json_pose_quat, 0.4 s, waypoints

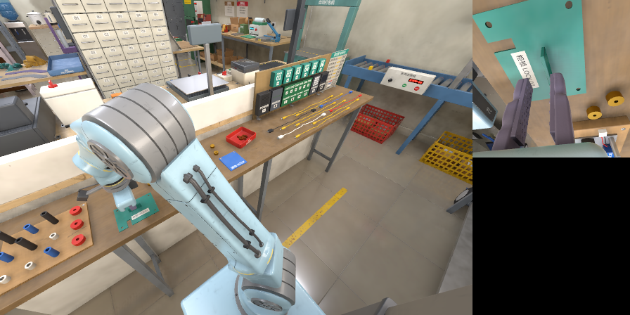R 479 221 46, 0 0 -100, 100 2 0, 20. Base. Camera 7 135 541, 60 -44 -67, -59 -81 0
{"arm": {"position": [0.479, 0.221, 0.046], "rotation": [0.003, 0.701, 0.713, 0.000], "gripper": 0.020}, "base": [0.000, 0.000, 0.000]}

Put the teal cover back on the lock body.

{"arm": {"position": [0.478, 0.221, 0.040], "rotation": [0.003, 0.701, 0.714, 0.000], "gripper": 0.014}, "base": [0.000, 0.000, 0.001]}
